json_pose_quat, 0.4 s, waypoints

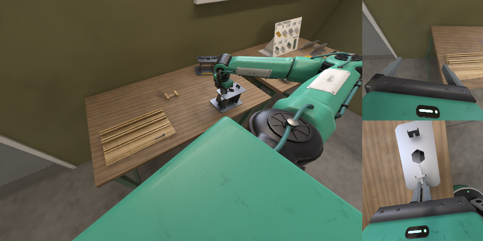R 388 -630 127, -6 -33 -94, -98 20 -1, 4. L 556 357 299, 72 -28 -63, -40 -92 -5, 110. Base. Head -41 54. Camera 110 -47 629, 45 -39 -81, -65 -76 0
{"right": {"position": [0.388, -0.630, 0.127], "rotation": [0.128, 0.623, -0.764, 0.112], "gripper": 0.004}, "left": {"position": [0.556, 0.357, 0.299], "rotation": [0.063, 0.882, -0.194, 0.425], "gripper": 0.110}, "base": [0.000, 0.000, 0.000], "head": [-0.709, 0.938]}

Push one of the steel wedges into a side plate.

{"right": {"position": [0.389, -0.627, 0.127], "rotation": [0.129, 0.621, -0.765, 0.113], "gripper": 0.000}, "left": {"position": [0.556, 0.355, 0.299]}}
